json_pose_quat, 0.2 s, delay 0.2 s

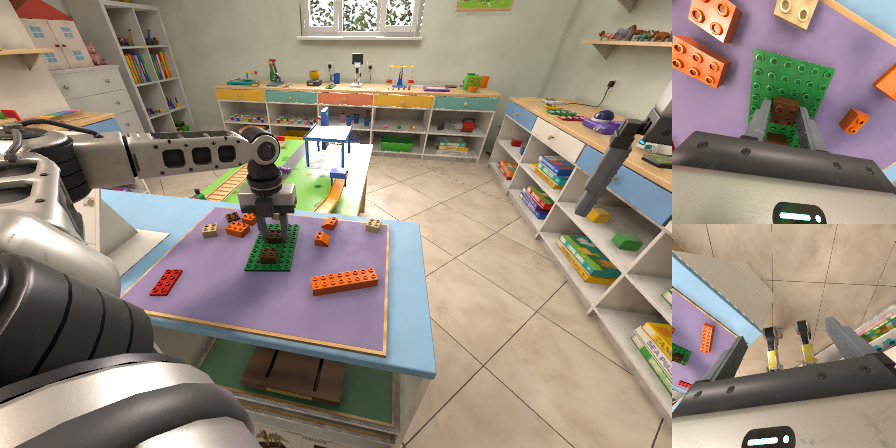R 463 -55 262, 0 0 -100, 0 -100 0, 110. L 378 473 33, 0 0 -100, 64 -77 0, 36. Base. Head 40 36. Camera 107 57 408, 62 52 -59, 65 -76 0
{"right": {"position": [0.463, -0.055, 0.262], "rotation": [0.000, -1.000, 0.000, 0.000], "gripper": 0.110}, "left": {"position": [0.378, 0.473, 0.033], "rotation": [0.001, 0.941, 0.338, -0.001], "gripper": 0.036}, "base": [0.000, 0.000, 0.000], "head": [0.702, 0.628]}

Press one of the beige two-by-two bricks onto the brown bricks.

{"right": {"position": [0.462, -0.055, 0.263]}, "left": {"position": [0.376, 0.478, 0.055], "rotation": [0.001, 0.940, 0.342, -0.001], "gripper": 0.052}, "head": [0.700, 0.628]}
